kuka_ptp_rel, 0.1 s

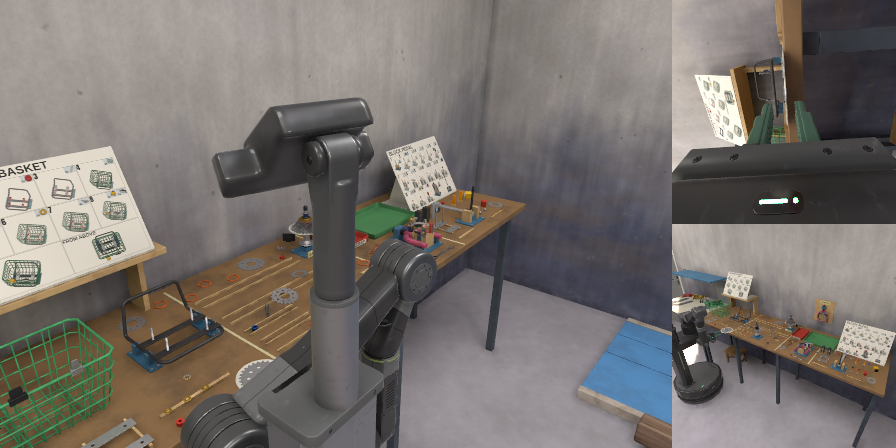R joints 100 72 110 85 89 87, 228 -284 5, 100 -8 -2, -2 -2 -100, 26. Torso joints 445. Base. Camera -473 342 812, 60 -70 -38, -76 -65 -1

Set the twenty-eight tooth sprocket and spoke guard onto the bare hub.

PTP_REL {A1 -1.69, A2 0.10, A3 0.06, A4 1.70, A5 0.13, A6 0.12}
